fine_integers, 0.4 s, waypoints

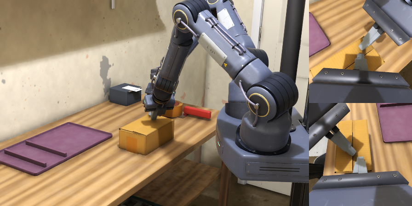R 408 -302 96, 30 54 -79, 88 -48 1, 0. L 400 -260 100, 21 -58 -79, -94 -35 1, 0. Base. Camera 339 1385 691, 3 -95 -31, -100 -4 2
40769,-30229,9576,-23157,-13806,-8078,0,39998,-26012,9956,21893,-15180,7438,0,0,0,0

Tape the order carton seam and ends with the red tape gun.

39454,-32065,12728,-23557,-13247,-7956,4000,40236,-26197,9166,21808,-15288,7434,4000,2,1,0
